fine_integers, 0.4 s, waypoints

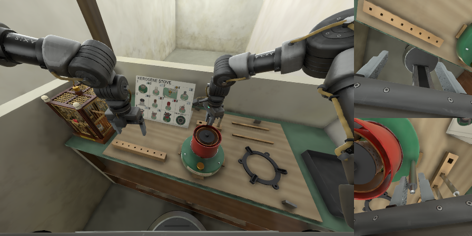R 554 -169 196, 0 1 -100, 96 28 0, 23. L 440 189 260, 0 0 -100, -8 -100 0, 97. Base. Head 0 45. Camera 131 0 651, 70 0 -71, 0 -100 0
55388,-16900,19643,-18824,-25092,-42,2301,44033,18901,26028,31365,-1302,-42,9667,0,0,0,-20,7886

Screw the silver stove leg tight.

55427,-16803,19675,-9027,-30012,-34,1,44029,18912,26032,31364,-1301,-41,9667,0,0,3,-20,7886
